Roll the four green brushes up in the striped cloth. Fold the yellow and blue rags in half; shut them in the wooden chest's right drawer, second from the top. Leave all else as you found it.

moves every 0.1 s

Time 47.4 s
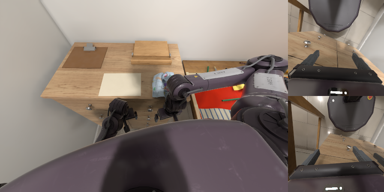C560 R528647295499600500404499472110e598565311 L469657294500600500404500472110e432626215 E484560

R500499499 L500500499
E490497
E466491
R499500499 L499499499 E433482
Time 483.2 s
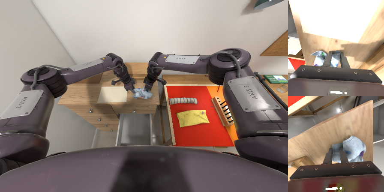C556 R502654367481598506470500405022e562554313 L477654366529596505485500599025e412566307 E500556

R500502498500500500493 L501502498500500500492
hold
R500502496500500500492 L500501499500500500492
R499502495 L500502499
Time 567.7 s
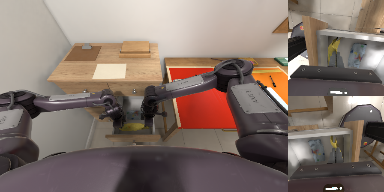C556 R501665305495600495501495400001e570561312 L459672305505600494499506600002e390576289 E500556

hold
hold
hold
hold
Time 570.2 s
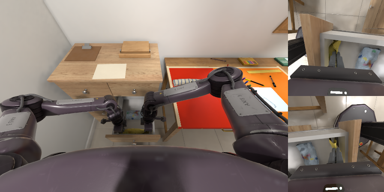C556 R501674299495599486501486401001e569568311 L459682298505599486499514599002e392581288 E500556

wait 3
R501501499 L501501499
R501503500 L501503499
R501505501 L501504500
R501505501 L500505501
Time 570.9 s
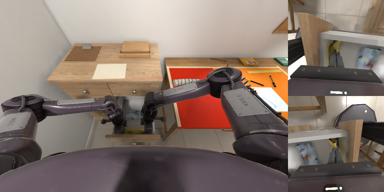C556 R501675299495599486501486401001e568569311 L459683298505599486499514599002e392581289 E500556

R501506503 L500506503
R500507505 L501506505
R500506506 L501506506
R501505508 L501505507
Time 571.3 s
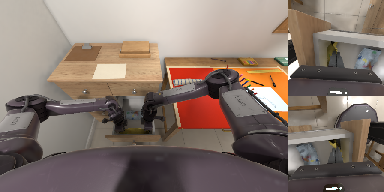C556 R501678301495599486501486401001e568571311 L459686301505599486499514599002e394583289 E500556

R501504508 L500503508
R500504509501500500500 L500503509501499500500
R500503509 L501503509
R500503510 L500503508
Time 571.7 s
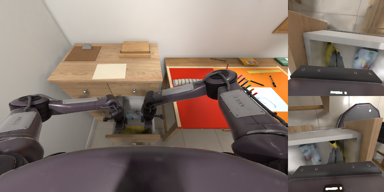C556 R501680305495599487501487401001e567571311 L459688304505599487499513599002e395583290 E500556

R500503510e494498502 L500502508
R501504510501500500500 L500502509501500500500
R501504509 L501502508
R501504509 L501503507
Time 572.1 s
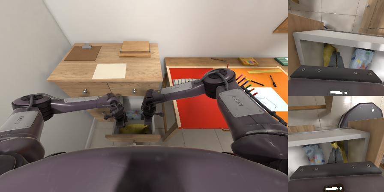C556 R501682310495599487501487401001e565571311 L459689308506599488499513599002e396583291 E500556

R501505509501500500500 L501504507501500500500
R500505508 L500504507
R500506507501500500500 L499504506501500500500
R500507507 L500504505
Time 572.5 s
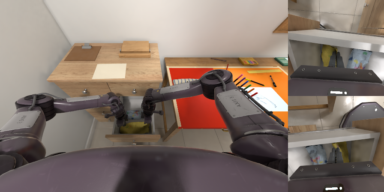C556 R501685314495599488501488401001e564572311 L459691312506599489499512599002e398584292 E500556

R501507508501500500500 L500505505501500500500
R501507507 L501505505
R501507507501500501500 L501505505502500501500
R501507507502500501500 L500505505
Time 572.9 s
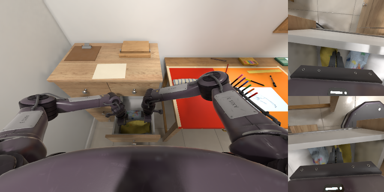C556 R501688318495599490501490401001e562574310 L459693314505599490499510600002e399585292 E500556

R501507506 L500504504501500500500
R500505504 L500503503
R500503503 L500502502
R501502503 L500501502
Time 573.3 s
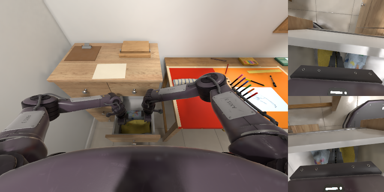C556 R501691320494599491501491400001e561575310 L459695316506599491499509600002e400586292 E500556

hold
L501500500
Le503498503
hold
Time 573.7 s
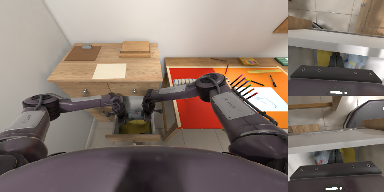C556 R501691321494599491501491400001e561575310 L459696317505599491499509600002e400586293 E500556

hold
R500502500501500500500 L500500499
R500504501 L500501500
R500505502 L500503501501500500500
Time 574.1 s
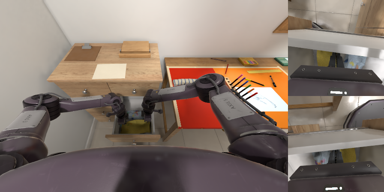C556 R501692321494600492501492400001e560576310 L459696317505599491499509600002e401586293 E500556

R500507503501501499500 L501504501
R500508503 L501505502501501500500
R500508503501500500500 L500505502
R501508503 L500505501501500500500
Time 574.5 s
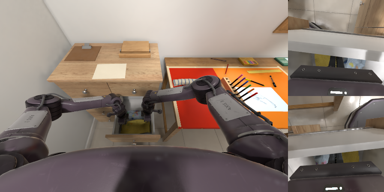C556 R501696323495600493501493400001e558578309 L459699318506600492499508600002e402587293 E500556

R501508503 L500504501
R500508503 L500504502
R500508502501500500500 L501505502
R501508501 L501506500
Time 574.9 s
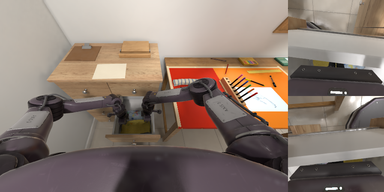C556 R501700324495600493501493400001e556581309 L459701319506600493499507600002e403588293 E500556

R501508501 L500505500
R500506501 L500504500
R500504501 L501503499
hold
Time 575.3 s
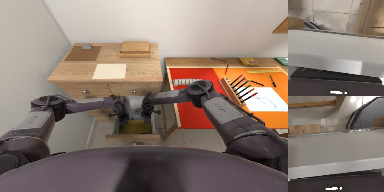C556 R501703325495600494501494400001e555583308 L459703319506600493499507600002e404589293 E500556

hold
L500499500
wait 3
R501499499500500500520 L500499499500500500520
hold
hold
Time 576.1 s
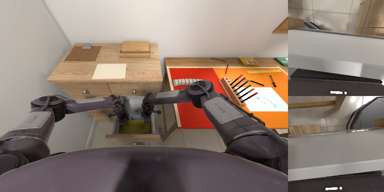C556 R501703325495600494501494400001e555583308 L459703319506600493499507600005e404589293 E500556

hold
hold
R500500499
hold
hold
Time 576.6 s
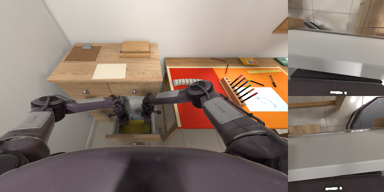C556 R501703325495600494501494400021e555583308 L459703319506600493499507600022e404589293 E500556

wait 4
R501498500 L501498501501500501500
R501497501501500500500 L501497503
R501496503 L501496505502500500500
R501495503502500501500 L500495506502500500500
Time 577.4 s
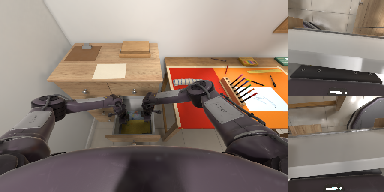C556 R501702326495600494501494400021e555582308 L459702320505600495499505600022e404589293 E500556

R501492503e502493503 L500492505502500500500
R501489502502500500500 L501489504503500500500
R500486501502500500500 L500486503
R501484499502500500500 L500484502502500500500
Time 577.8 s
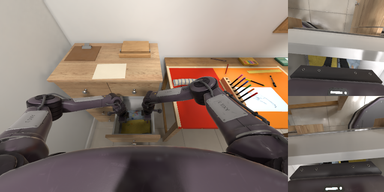C556 R501698327495600497501497400021e557579309 L459698323505600498499502600022e402586293 E500556

R501481499 L501481501
R500480497501500500500 L500480499501500500500
R500478495501500501500 L501478497501500500500
R498477493501500501500 L502477495501500500500e493488501
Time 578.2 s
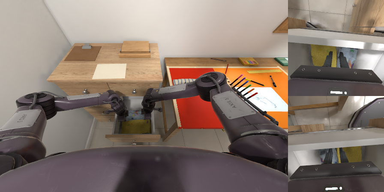C556 R501689326494600499501499400021e562574311 L459689323505600500499500600022e398583293 E500556

R498475491501500501500 L502475493501500499500
R498474489500500501500e509486502 L502474492500500498500
R497474488500500502500e508485502 L502474492
R496474488500500502500 L502474492500500499500
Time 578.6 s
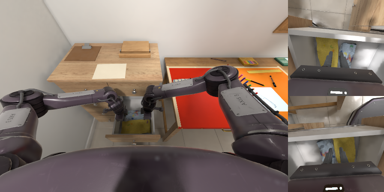C556 R500678322492600500501500400021e566567312 L460678320507600501499499600022e393577292 E500556

R497474488 L503474491500500499500
R498475488499500501500 L503474491500500498500
R498479491500500502500 L502479493
R499485493 L502485495
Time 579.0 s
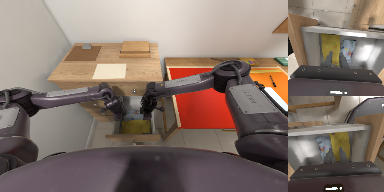C556 R498667317490599500501500400021e570562312 L460667316510600501499499600022e389573290 E500556

R500492496 L501492497
hold
hold
hold
hold
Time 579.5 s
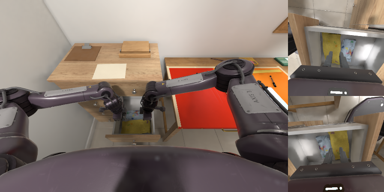C556 R498666316489599500501500400021e571561311 L461666316510600501499499600022e389573289 E500556

R506492498500500500540 L502496494503500498492
R512483496500500500540 L503493488506501496500
R518474494500500500540e520480496 L504489481510501494500
R523467492500500500540 L506486476513501493500e476495472
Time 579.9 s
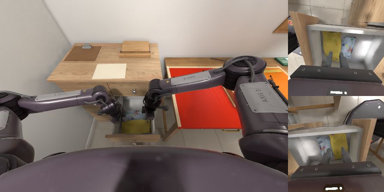C556 R503658315489599500501500400041e576556310 L462662311515598510500490600022e383572283 E500556

R525464492500500500540 L506484475514502492500e476492467
R526465492500500500540 L507484475514502492494
R528469492499500500540 L506487473514502492500
R528472491499500500530 L506490473514502492497
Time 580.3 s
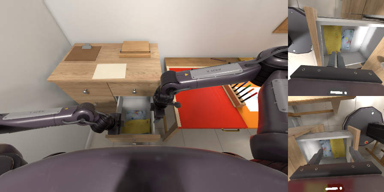C556 R515643312489599500501500400094e590547304 L464656300527592530500469595006e373569267 E500556

R525478491 L504494476512502494500e483496453
R523484491 L501498479511502496500e489498461
R523487492 L500500480511502496500e495500472
R525487492 L501500479512503496500e498505479
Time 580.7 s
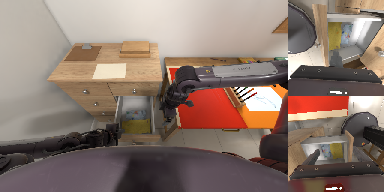C556 R525635309489599500501500400110e601542296 L465655290535583543500454589000e368568250 E500556

R526486490 L500501478513503496500e501511485
R527486489 L500502476514502496500e503517490
R530485489 L500502474515502496500
R530484488 L499505476513502497500
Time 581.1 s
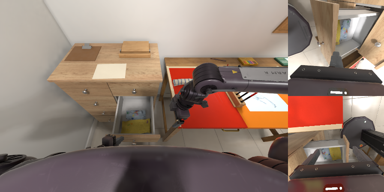C556 R538629304489599500501500400110e613541284 L465656279542571557500437578000e368574244 E500556

R527487489 L499511482510501498500
R523491490 L500517489507501498500
R520494491 L501523496
R517495492 L500525500
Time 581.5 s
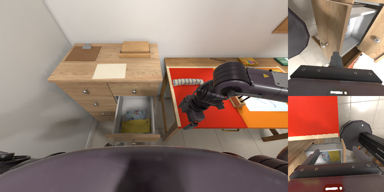C556 R548625300489599500501500400110e621543270 L465663274544563563500429571000e371582244 E500556

R514496492 L500524502
R511497494 L500522503
R506498496 L500519505
R503499497 L500514507
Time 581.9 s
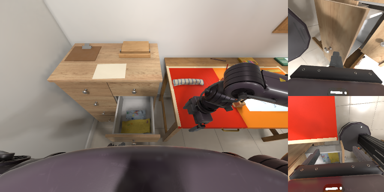C556 R553623298489599500501500400110e624545263 L465673276544563564499429571000e374588246 E500556

L499509507
L500505504
R500499499
hold
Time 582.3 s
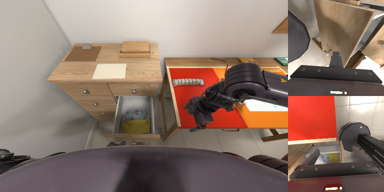C556 R553623298489599500501500400110e624545263 L465676278544563563499429571000e375589246 E500556

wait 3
L499500500
R499499499
hold
hold
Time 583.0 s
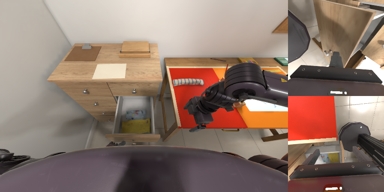C556 R553623298489599500501500400110e624545263 L464676278544563563499429571000e375589246 E500556

hold
L500500500
L500500502
L500500504
L499500504
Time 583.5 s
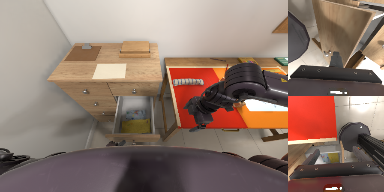C556 R553623298489599500501500400110e624545263 L464676280544563563499429571000e375589247 E500556

L499499506
L500499508
L500499510
L500500512
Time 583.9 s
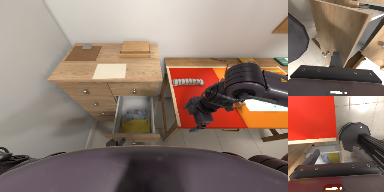C556 R553623298489599500501500400110e624545264 L464676282545564563500430571000e374588248 E500556

R500500500 L500500520501499500500
L499500524e501499510
L499500526
L499500527
